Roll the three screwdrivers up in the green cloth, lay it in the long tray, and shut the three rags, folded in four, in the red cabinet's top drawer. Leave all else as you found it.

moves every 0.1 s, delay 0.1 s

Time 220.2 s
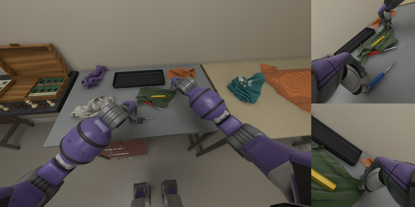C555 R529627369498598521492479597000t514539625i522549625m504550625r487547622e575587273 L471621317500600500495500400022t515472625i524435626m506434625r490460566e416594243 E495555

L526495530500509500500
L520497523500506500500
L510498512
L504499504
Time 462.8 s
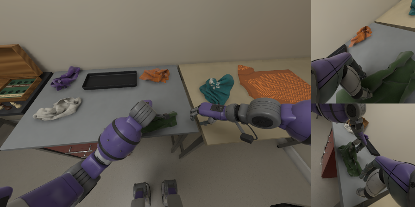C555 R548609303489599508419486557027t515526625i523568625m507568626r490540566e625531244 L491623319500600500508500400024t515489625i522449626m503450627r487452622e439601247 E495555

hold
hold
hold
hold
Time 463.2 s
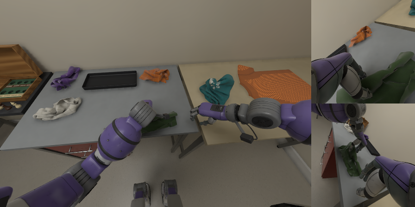C555 R548609303489599508419486557027t515526625i523568625m507568626r490540566e625531244 L491623319500600500508500400024t516489625i522449626m503450627r487452622e439601247 E495555

hold
hold
hold
hold
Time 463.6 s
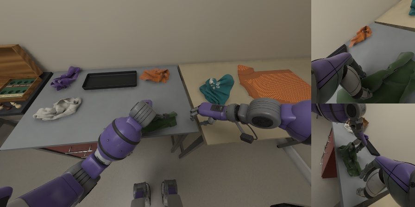C555 R548609303489599508419486557027t515526625i523568625m507568626r490540566e625531244 L491623319500600500508500400024t516489625i522449626m503450627r487452622e439601247 E495555

hold
hold
hold
hold
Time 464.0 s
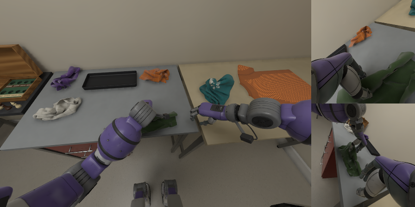C555 R548609303489599508419486557027t515526625i523568625m507568626r490540566e625531244 L491623319500600500508500400024t516489625i522449626m503450627r487452622e439601247 E495555

hold
hold
hold
hold
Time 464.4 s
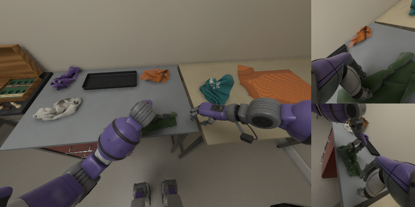C555 R548609303489599508419486557027t515526625i523568625m507568626r490540566e625531244 L491623319500600500508500400024t516489625i522449626m503450627r487452622e439601247 E495555

hold
hold
hold
hold
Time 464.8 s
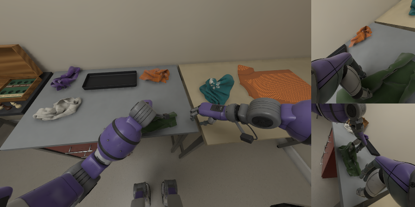C555 R548609303489599508419486557027t515526625i523568625m507568626r490540566e625531244 L491623319500600500508500400024t516489625i522449626m503450627r487452622e439601247 E495555

hold
hold
hold
hold
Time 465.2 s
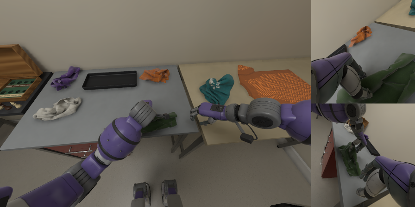C555 R548609303489599508419486557027t515526625i523568625m507568626r490540566e625531244 L491623319500600500508500400024t516489625i522450626m503450627r487452622e439601247 E495555

hold
hold
hold
hold
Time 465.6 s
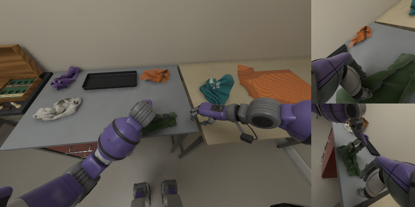C555 R548609303489599508419486557027t515526625i523568625m507568626r490540566e625531244 L491623319500600500508500400024t516489625i522450626m503450627r487452622e439601247 E495555

hold
hold
hold
hold
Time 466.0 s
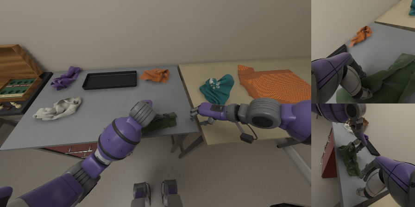C555 R548609303489599508419486557027t515526625i523568625m507568626r490540566e625531244 L491623319500600500508500400024t516489625i522450626m503450627r487452622e439601247 E495555

hold
hold
hold
hold
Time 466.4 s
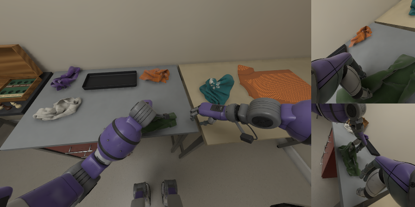C555 R548609303489599508419486557027t515526625i523568625m507568626r490540566e625531244 L491623319500600500508500400024t516489625i522450626m503450627r487452622e439601247 E495555

Rt500498500i500503501m500498499
Rt500489502i499514503m499488490
Rt500475501i497523502m498480474
Rt500469499i495530498m499479458
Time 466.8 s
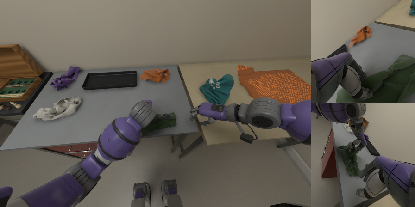C555 R548609303489599508419486557031t515523625i523573627m506563622r490540566e625531244 L491623319500600500508500400024t516489625i522450626m503450627r487452622e439601247 E495555

Rt500474496i495523496m499490466
Rt500485497m501497478
Ri496504498m501500492
Rm501500496
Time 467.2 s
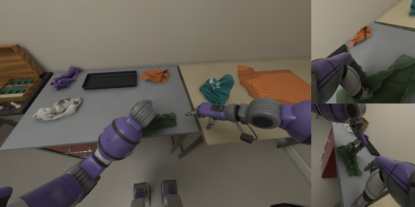C555 R548609303489599508419486557069t515490624i518604624m505544578r490540566e625531244 L491623319500600500508500400024t516489625i522450626m503450627r487452622e439601247 E495555

hold
Ri500503499
hold
hold
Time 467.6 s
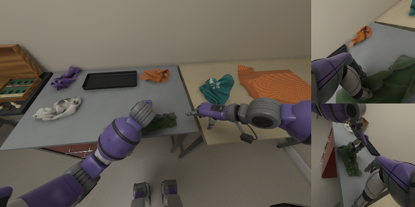C555 R548609303489599508419486557070t515488623i515602625m506544575r490540566e625531244 L491623319500600500508500400024t516489625i522450626m503450627r487452622e439601247 E495555

R498502503499503502500t500503501i500496501 L500501500
R496505506498507505500t500508501i500490501 L500502500
R494507509497511507500t500511501i500488500 L500504500
R493508510496514507500t500512500i500492498 L500504501
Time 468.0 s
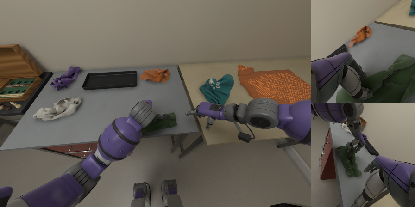C555 R547610304486599507423485561064t515492624i515598626m506544575r490540566e625532245 L491623319500600500508500400024t516489625i522450626m503450627r487452622e439601246 E495555

R492509511496515508500t500510497i500491490 L500504501
R491510512496515508500t500510490i500488482 L500504501
R490509513496514508500t501512483 L500505500
R490509512496514508500i500497492 L500505500
